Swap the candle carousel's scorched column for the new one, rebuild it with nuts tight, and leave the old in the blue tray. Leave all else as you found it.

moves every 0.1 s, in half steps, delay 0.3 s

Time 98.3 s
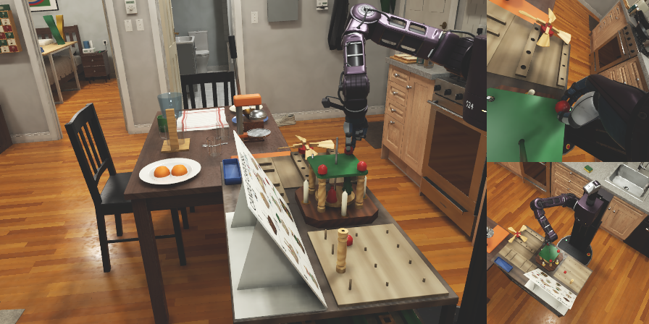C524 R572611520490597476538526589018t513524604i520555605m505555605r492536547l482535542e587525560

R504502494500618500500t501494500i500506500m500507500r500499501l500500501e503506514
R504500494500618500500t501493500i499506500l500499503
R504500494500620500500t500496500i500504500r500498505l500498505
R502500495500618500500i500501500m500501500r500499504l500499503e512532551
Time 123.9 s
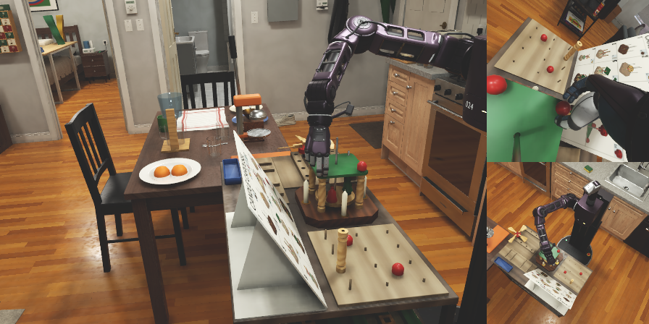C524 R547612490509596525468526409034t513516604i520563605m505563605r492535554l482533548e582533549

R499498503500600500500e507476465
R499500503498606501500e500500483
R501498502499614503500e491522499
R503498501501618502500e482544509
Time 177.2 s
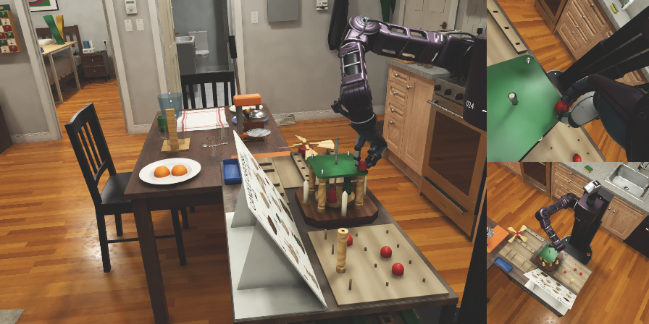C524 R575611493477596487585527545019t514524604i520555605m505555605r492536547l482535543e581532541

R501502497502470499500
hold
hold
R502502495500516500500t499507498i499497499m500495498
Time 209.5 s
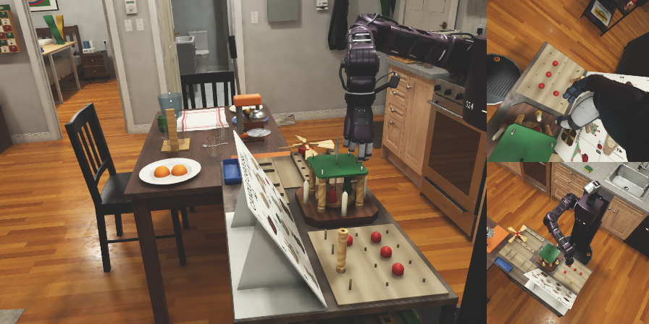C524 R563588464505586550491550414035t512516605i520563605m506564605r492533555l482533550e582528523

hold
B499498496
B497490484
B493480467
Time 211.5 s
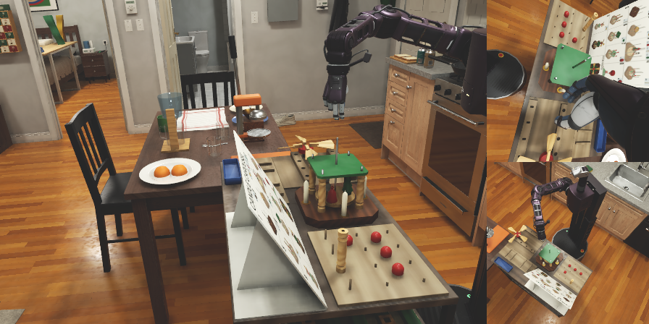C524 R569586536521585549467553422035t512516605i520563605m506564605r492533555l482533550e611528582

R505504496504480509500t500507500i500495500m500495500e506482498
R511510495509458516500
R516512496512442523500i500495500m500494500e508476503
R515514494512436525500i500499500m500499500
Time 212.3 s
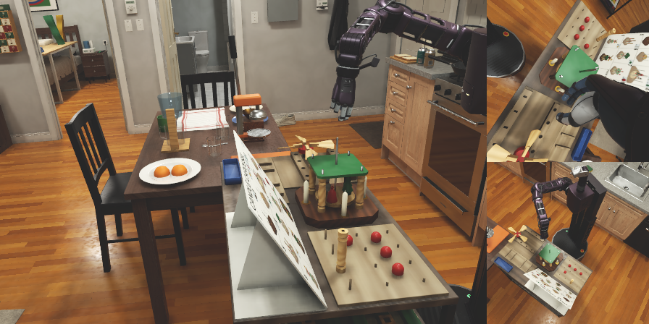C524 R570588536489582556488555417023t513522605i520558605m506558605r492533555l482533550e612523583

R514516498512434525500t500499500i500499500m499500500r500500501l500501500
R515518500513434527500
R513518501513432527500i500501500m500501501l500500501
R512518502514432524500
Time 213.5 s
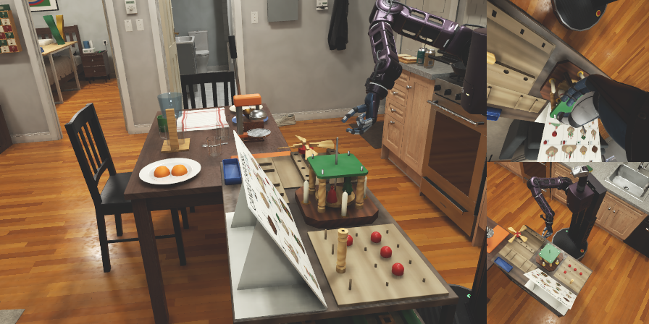C524 R574598535409539491540584464019t512523604i520555605m505555605r492534556l482533550e617523599

R503518501513432527500
R498518501513432527500
R491524499509432527500
R479532496502434525500
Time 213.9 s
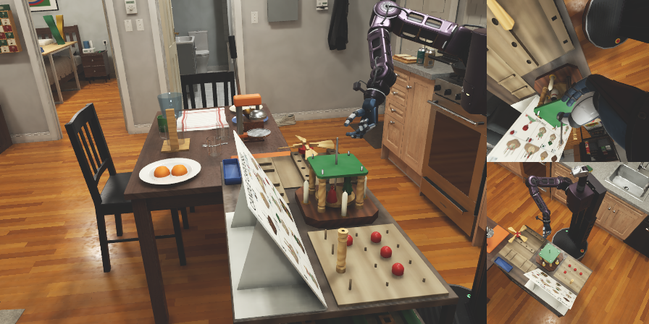C524 R575601535419524447532595493019t512523604i520555605m505555605r492534556l482533550e620526606

R461550490490434523500
R445562486480438519500
R445560486477450513500
R457546489481466508500
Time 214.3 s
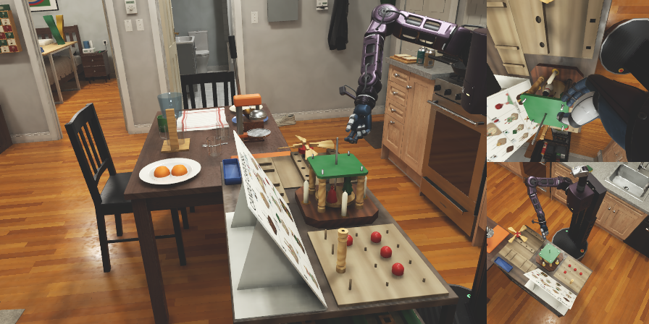C524 R574606534448514416512599509019t512523604i520555605m505555605r492534556l482533550e620530609

R477524492489482505500
hold
R500498496
hold
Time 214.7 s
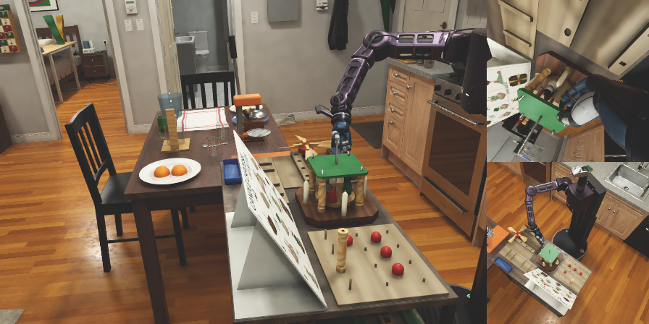C524 R565617532481498402500600498019t512523604i520555605m505555605r492534556l482533550e615552607

hold
hold
hold
hold
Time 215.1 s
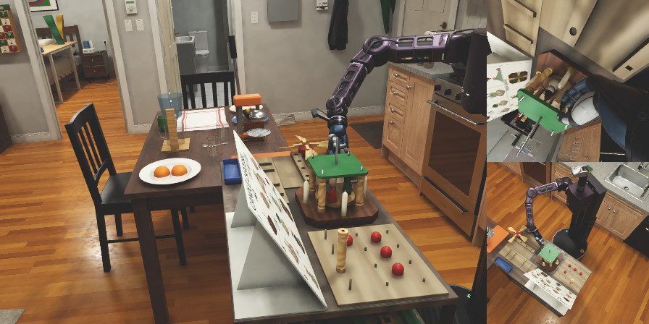C524 R564618531484496401499600496019t512523604i520555605m505555605r492534556l482533550e615555606

R498498484
R492498471
R492500458
R493500457500502500500
R494500459
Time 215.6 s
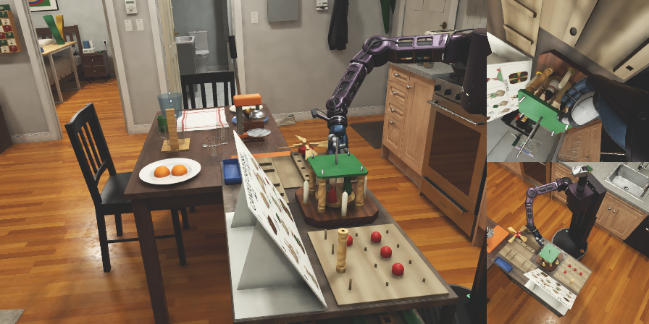C524 R564618531484496401499600496019t512523604i520555605m505555605r492534556l482533550e615555606

R495498465
R499498477
hold
hold
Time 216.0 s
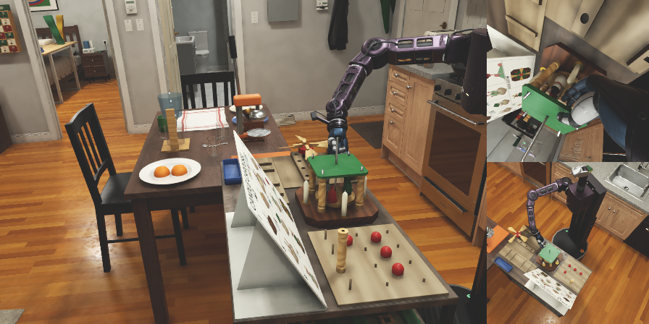C524 R562618523483496402499600496019t512523604i520555605m505555605r492534556l482533550e612556601

hold
Rt500505500i500496500m500495500
R501500497
Ri500496500m500495500
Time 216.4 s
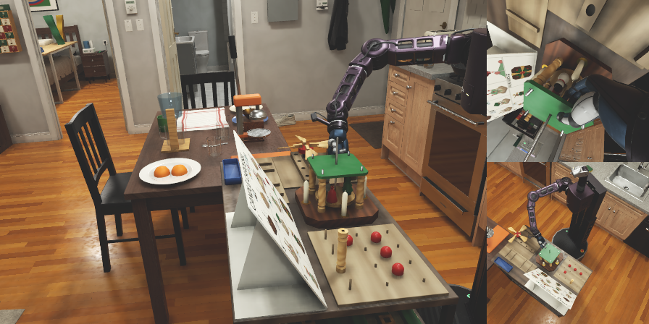C524 R561618520483496402499600496019t512523604i520555605m505555605r492534556l482533550e612556599

Rt500504500i500496500m500495500
Rt500504500i500496500m500495500
Rt500504500i500496500m500494500
Rt500501500i500495500m500500499
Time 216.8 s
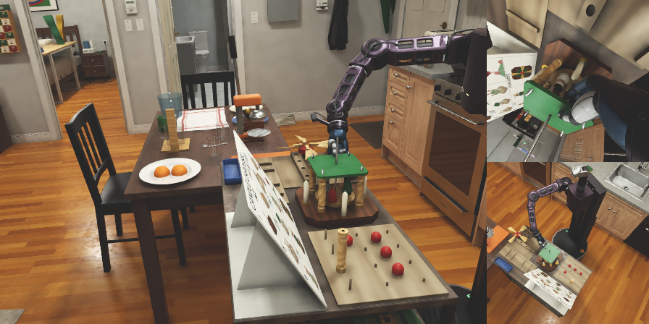C524 R561618520483496402499600496010t513528604i520551605m505550605r492534556l482533550e612556599

Rt500499500i500495500
R501494497t500503499i500499499m500497498
R501488497t503524490i498491495m499487494r500500498l500500499
R501482497t506541475i495482490m498478488l500500498
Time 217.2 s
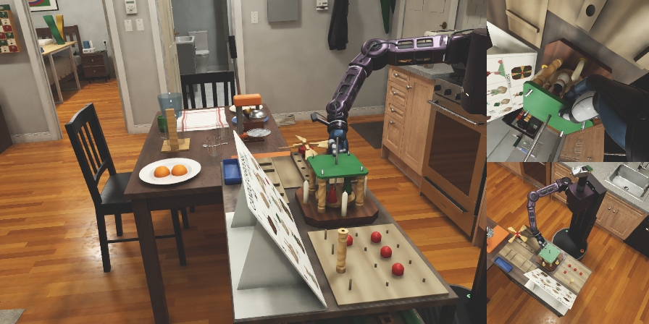C524 R561618520483496402499600496006t513529605i520547606m505548606r492534556l482533550e612556599

R502480499t509548461i494475485m498474482r500500497
R502478499l501500498
R501480497r500500498l501501498
R503484497r500500498
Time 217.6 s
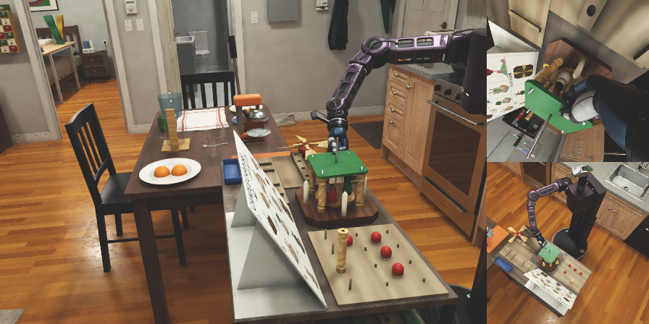C524 R561616520483496402499600496002t513531604i521546605m504546605r492534555l482533549e612554599

Rr500500498l500500498
R501496497
Rt508545462m497474481r500500498l500500498
hold
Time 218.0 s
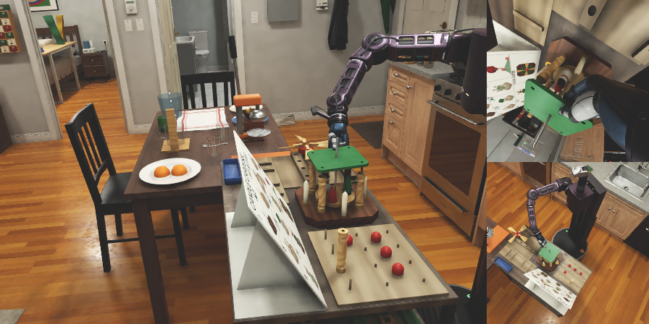C524 R561612520483496402499600496001t514532604i520546605m505546605r492534552l483534547e612551599

hold
R501488497500500506500t507545463r500501498l500501499
R501474497501500513500
R501458497503500512500
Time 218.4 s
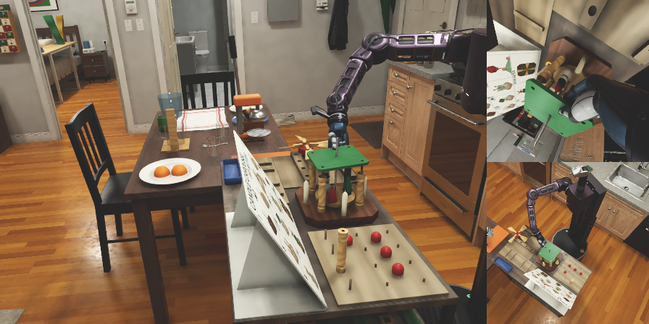C524 R561612520483496402499600496001t514532604i520546605m505546605r492534550l482534545e612551599

R501450497
R501440497r499501499l500500499
R502438499
R503438503
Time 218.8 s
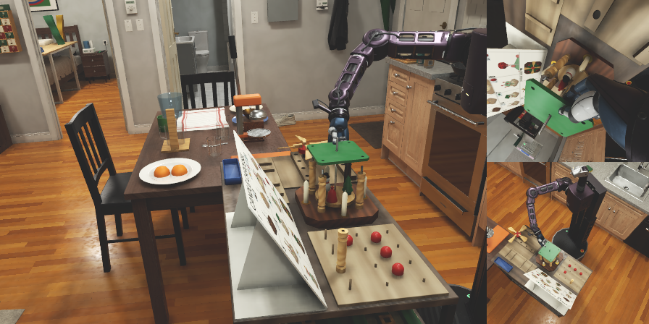C524 R561606520483496402493600497001t514532604i520546605m505546605r492535548l482535544e612548601

R505442511
R509466544498506501500
R515490580498510501500
R520506608500514500500
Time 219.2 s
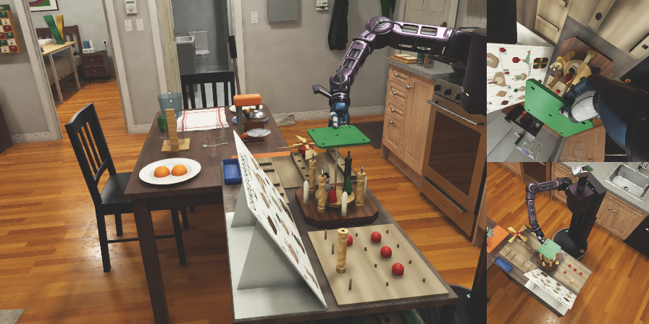C524 R561594521483496402493600497001t514532604i520546605m505545605r491536547l482535543e614538602

R523510616500514500500e554498575
R527518614500516500500
R533526608500516500500
R544542597500520500500
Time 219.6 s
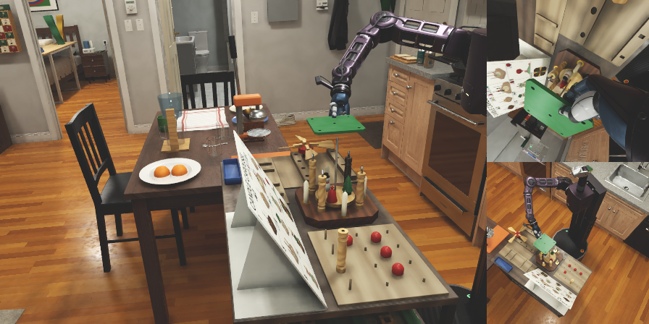C524 R563592535477496403493600497001t514532604i520546605m505545605r491536547l482535543e621535613

R553558588500522500500
R561568575498524501500
R566574566498524501500
R569578563500524500500
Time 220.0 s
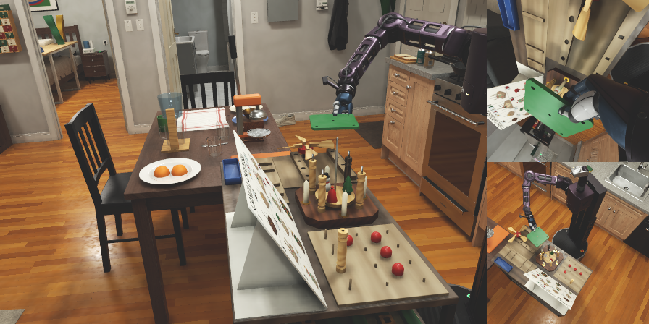C524 R571599560463496407493600499001t514532604i520546605m505545605r491536547l482535543e634537628

R565580560500524500500
R554582549500522500500
R542584535500520500500
R527586519500514500500t506545464m497474480
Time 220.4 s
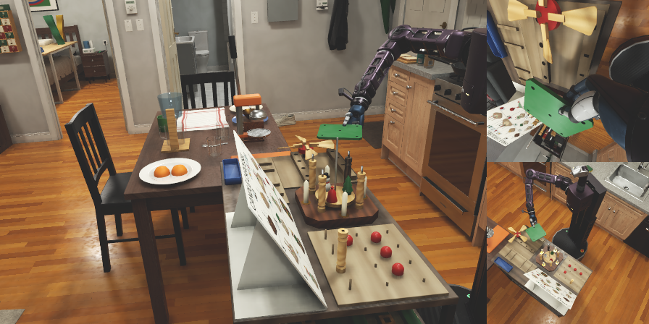C524 R583615575448496415492600500001t514532604i520546605m505545605r491536547l482535543e650550640

R514584507500510500500
R506574498500508500500
R503558497500506500500
R503532497
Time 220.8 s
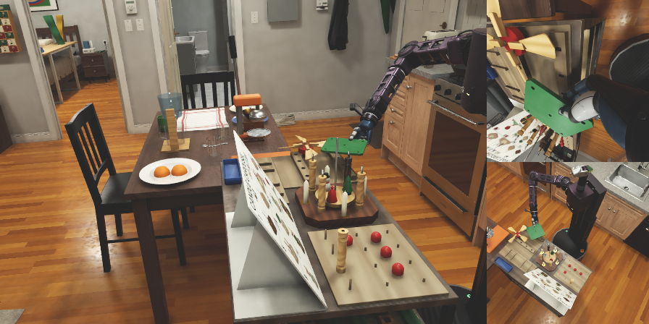C524 R591632582438496422492600500001t514532604i520546605m505545605r491536547l482535543e663566643

R501510497500502500500
hold
hold
hold
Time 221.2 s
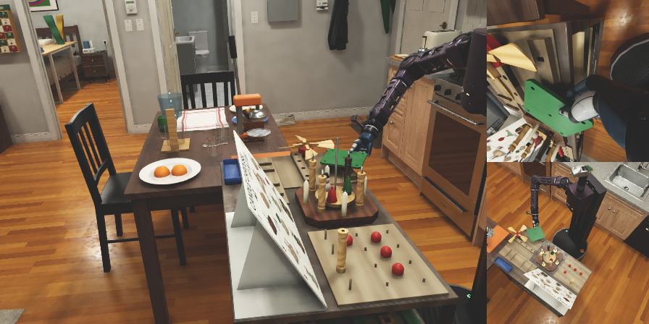C524 R591642582435496424493600501001t513532604i520546605m505545605r491536547l482535543e665577640

hold
hold
R498498496
hold
R499498498
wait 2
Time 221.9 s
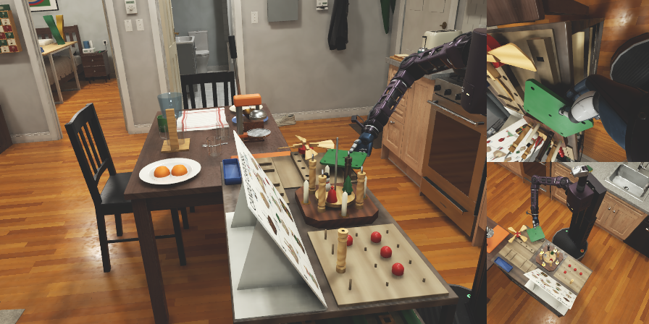C524 R591642582435496424493600501001t513532604i520546605m505545605r491536547l482535543e665577640

R501506497502500499500
R501516497
R501518497502502499500
R502516499
hold
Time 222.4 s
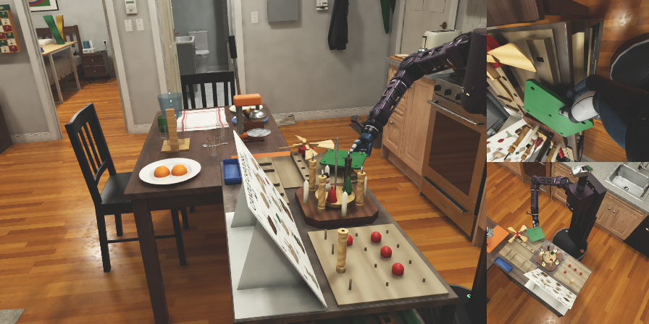C524 R591642582435496424493600501001t513532604i520546605m505545605r491536547l482535543e664577640

Rt506544465i494476486m497473479
hold
hold
R499500498t501527487i497487494m499485491
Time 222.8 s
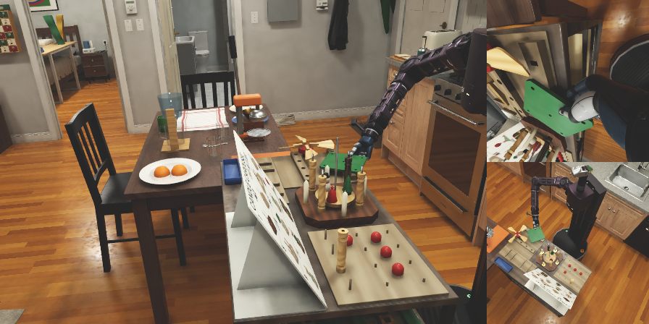C524 R591646582434497425493600502001t513532604i520546605m505545605r491536547l482535543e665580639

Rt501500500i499500500m500499500
Rt500498500i499502500m500502500
Rt500497499i500504500m501504500
Rt500493500i500509500m500509500r500500501l500500501
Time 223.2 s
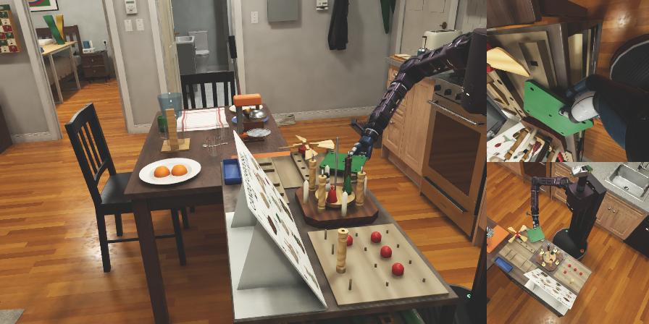C524 R591646582434497425493600502002t513531604i521546605m505546605r491536547l482535543e665580639

Rt499492500i500510500m500510500r500499504l501498502
Rt499495500i499506500m500506500r500499503l500498504
R501500497t499499500i500502500r500499505l500499503
R509500505m500499500r500499504l500500502
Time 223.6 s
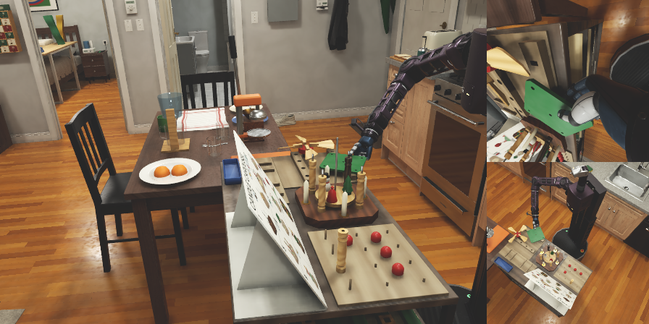C524 R591646582434497425493600502010t513528604i521551605m505550605r491536547l482535543e665580639

R519500520i500502501r500499504l500501503
R531498533502500499500i500501501r500500502
R537492537503502497500r500500502l500500501
R533476523505506491500i500499500r500500501l500500501
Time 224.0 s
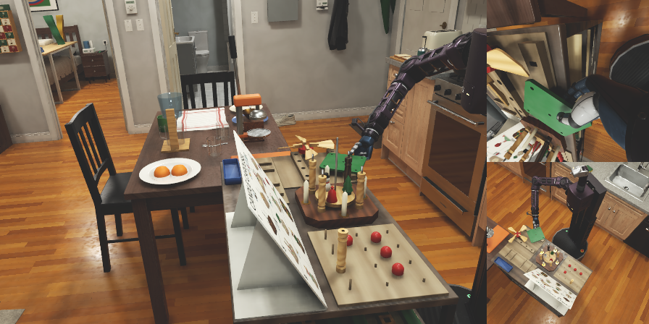C524 R591646582434497425493600502020t512523604i520555605m505556605r491534553l482533547e665580639

R518454501509512485500
R507436486511516480500
R504424479514522475500e456394509
R505412474518530469500e460394503
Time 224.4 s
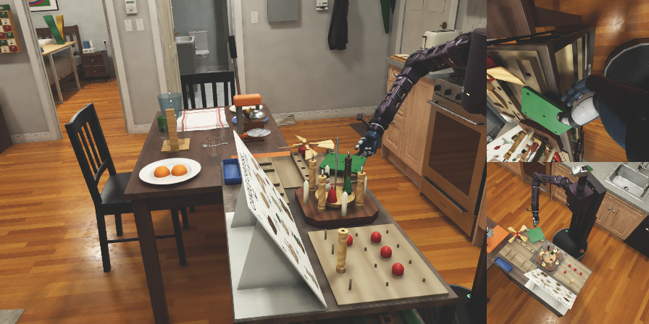C524 R598644589433501426496600504020t512523604i520556606m505555605r492534555l481534549e671574643

R509408468517538463500
R504420462508548462500e467456492
R493442455500558468500e456500488
R486462454493564473500e437524478
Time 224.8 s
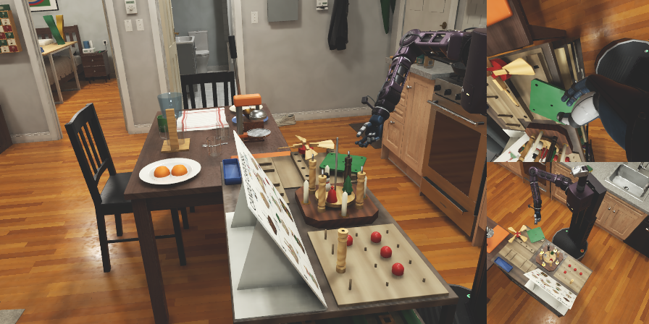C524 R599627585422522441517598514020t512523604i520555605m505555605r492534555l481534549e664555645

R479470454489566479500
R477476453487566479500
R477478453486568482500
R477480455486568482500
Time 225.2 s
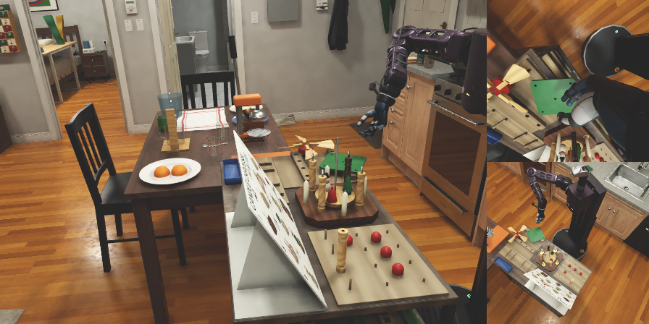C524 R597617579412540475542591500020t512523604i520555605m505555605r492534555l481534549e654551641

R476480456488568481500
R476480456488568481500e422448430
R474480457488568481500e429424421
R473478459488568481500e445428428
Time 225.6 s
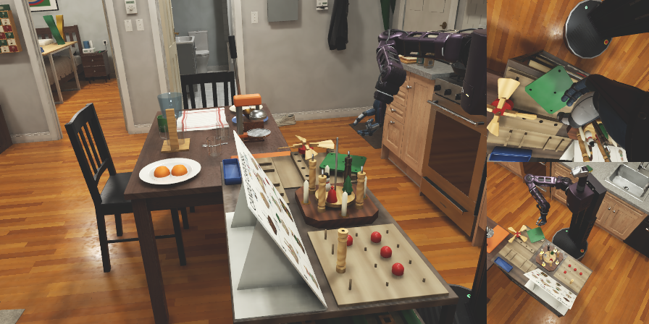C524 R593613571415552512547583471020t512523604i520555605m505555605r492534555l481534549e637552632

R475480459485566480500e458454435
R473478459486566482500e466458438
R471480460486568482500e471474445
R471480460486566482500
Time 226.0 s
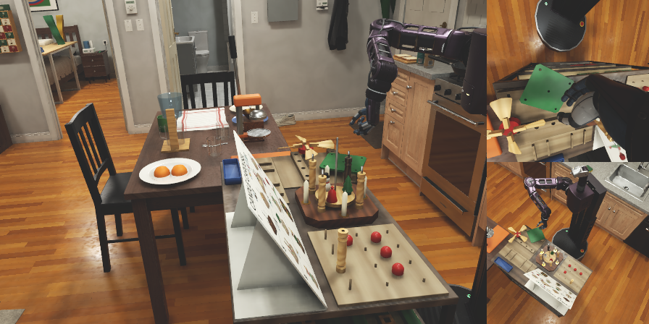C524 R588610565434563540539575447020t512523604i520555605m505555605r492534556l481534549e622541616

R471482456482566483500
R472484453479564487500
R471486449476566488500
R470488443471564492500
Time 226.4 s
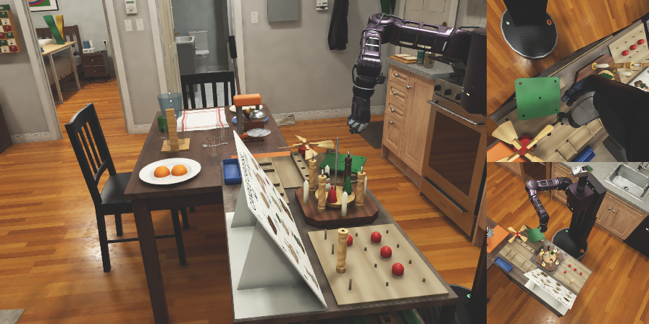C524 R584606557467575558518565426020t512523604i520555605m505555605r492534555l481534549e616535605

R472490436465560499500
R476496430459554506500
R478500425454550514500
R480506420452548520500
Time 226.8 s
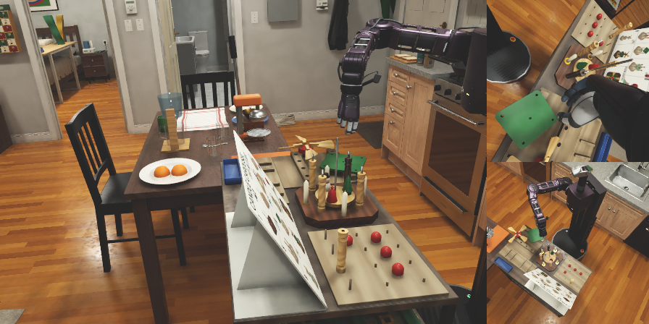C524 R578603545503587549481549415020t512523604i520555605m505555605r492534556l481534549e613539599

R483506421453544523500
R487506432461534520500
R492504449470524517500
R497502471482512509500
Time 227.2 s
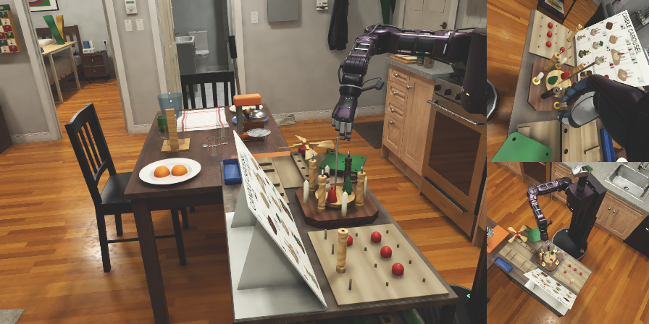C524 R573604529508598518447519417020t512523604i520555605m505555605r492534556l481534549e612544599

hold
hold
hold
hold
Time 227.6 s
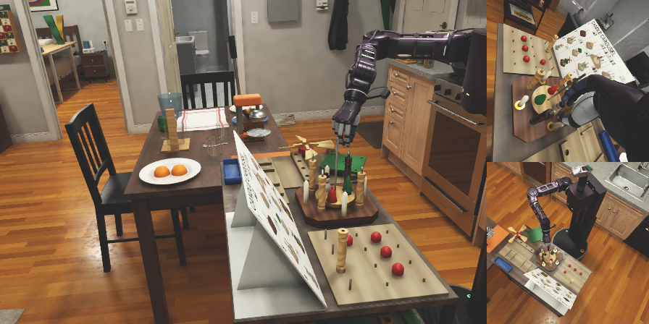C524 R571605520500600500435501424020t512523604i520555605m505555605r492534556l481534549e611548599

hold
hold
R504502498
hold
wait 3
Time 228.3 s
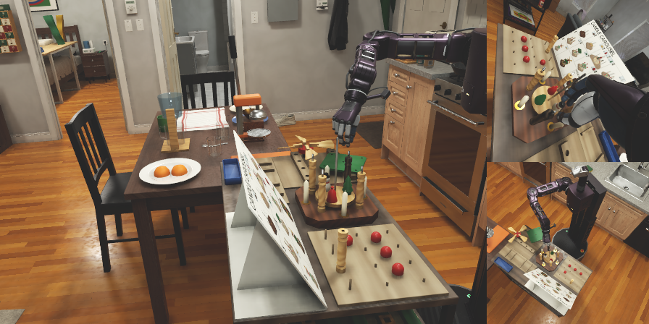C524 R571605520500600500435500424020t512523604i520555605m505555605r492534556l481534549e612549599

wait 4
R504514498t500493500i500507500m500508500e499500498
R506528500t500491500i500509500m500509500
R507538497
R506542498
R504542498i500501500
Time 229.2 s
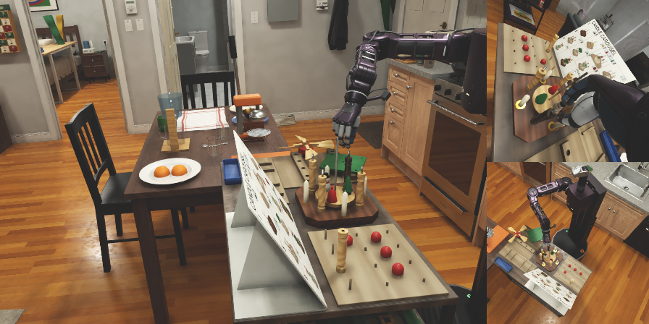C524 R572607520500600500435500424026t512521604i520559606m505559605r492534556l481534549e612549599

R501542497
R501538497
R501534497
R502520499
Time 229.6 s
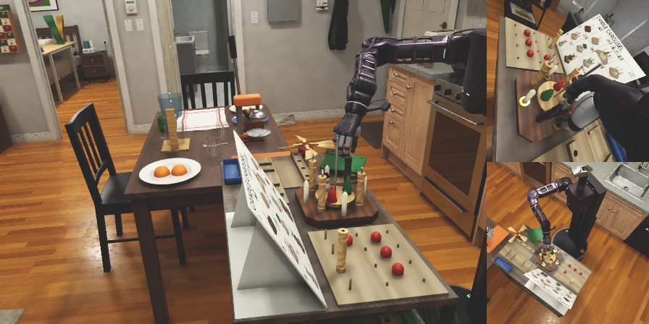C524 R572616520500600500435500424037t512515604i520564606m505564605r492534556l481534549e611554599

hold
hold
hold
Rt500505500i500495500m500495500l501499501
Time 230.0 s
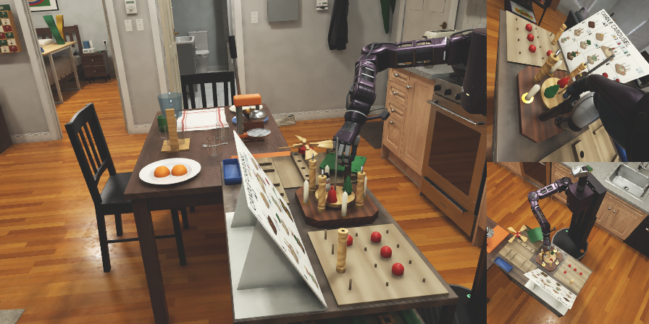C524 R572621520500600500435500424037t512514604i520564606m505564605r492534556l481534549e611559598

hold
Rt500505500i500494500m500495500
Rt500504500i500494500m500495500
Rt500503500i500494500m500495500
Rt500503500i500494500m500495500
Rt500504500i500494500m500495500
